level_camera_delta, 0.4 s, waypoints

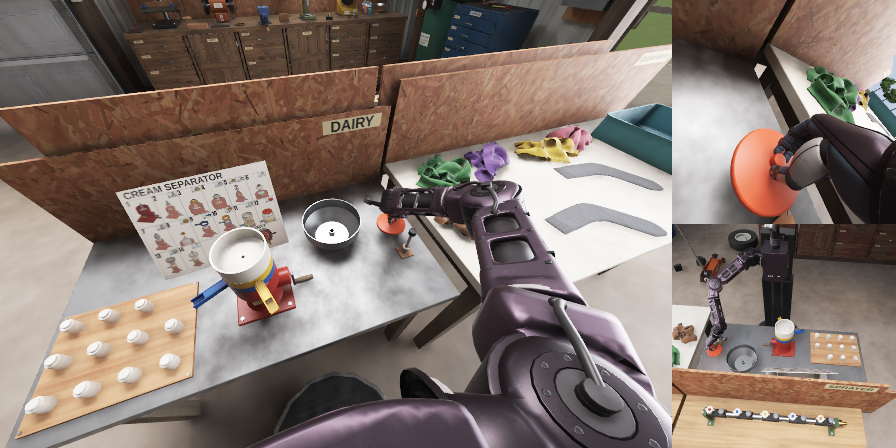R 203 614 532, 0 100 1, 59 0 81, 11, tips 12 27 104, 20 51 105, 5 50 105, -8 34 48, -18 33 44. Base. Head -18 50. Camera 683, 0 77 64, 100 0 0

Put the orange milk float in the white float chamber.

R447422469499472500489t501515495i499492498m500493497r500500499l500500500 B500500500
